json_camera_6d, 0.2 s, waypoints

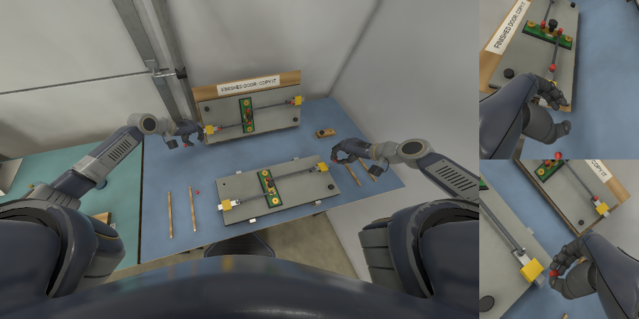R 397 -2 664, -5 43 90, -58 -74 33, 6, tips 15 34 124, 24 56 125, 6 55 125, -10 42 58, -21 41 52. L -192 -81 715, 7 44 89, -74 62 -25, 24, tips 15 -27 124, 24 -66 125, 7 -66 126, -10 -40 66, -21 -39 59. Base. Head 0 60. Camera 692, 0 -50 -87
{"right": {"position": [0.397, -0.002, 0.664], "rotation": [-0.812, 0.509, -0.286, -0.582, -0.744, 0.329], "gripper": 0.006, "thumb": [0.015, 0.034, 0.124], "index": [0.024, 0.056, 0.125], "middle": [0.006, 0.055, 0.125], "ring": [-0.010, 0.042, 0.058], "little": [-0.021, 0.041, 0.052]}, "left": {"position": [-0.192, -0.081, 0.715], "rotation": [0.667, 0.646, -0.372, -0.742, 0.621, -0.251], "gripper": 0.024, "thumb": [0.015, -0.027, 0.124], "index": [0.024, -0.066, 0.125], "middle": [0.007, -0.066, 0.126], "ring": [-0.010, -0.040, 0.066], "little": [-0.021, -0.039, 0.059]}, "base": [0.000, 0.000, 0.000], "head": [0.001, 1.049]}

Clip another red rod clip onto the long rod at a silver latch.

{"right": {"position": [0.354, 0.005, 0.662], "rotation": [-0.803, 0.516, -0.297, -0.594, -0.737, 0.322], "gripper": 0.000, "thumb": [0.016, 0.042, 0.122], "index": [0.023, 0.052, 0.124], "middle": [0.006, 0.052, 0.124], "ring": [-0.011, 0.042, 0.058], "little": [-0.021, 0.041, 0.053]}, "left": {"position": [-0.246, -0.101, 0.736], "rotation": [0.671, 0.644, -0.367, -0.739, 0.624, -0.255], "gripper": 0.024, "thumb": [0.015, -0.027, 0.124], "index": [0.024, -0.067, 0.125], "middle": [0.006, -0.066, 0.125], "ring": [-0.010, -0.040, 0.065], "little": [-0.021, -0.039, 0.059]}, "base": [0.000, 0.000, 0.000], "head": [0.002, 1.047]}
